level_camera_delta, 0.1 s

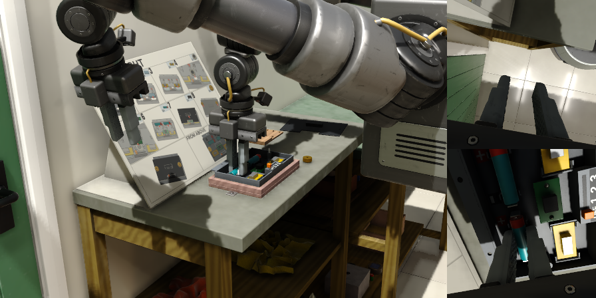R 17 458 1098, -1 100 0, 85 0 -52, 13. L -169 299 872, 13 97 22, 85 1 -53, 27. Base. Camera 486, -1 35 94, 100 3 0

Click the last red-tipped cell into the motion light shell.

R500516500500500500494 L498501501500500500500 B500500500
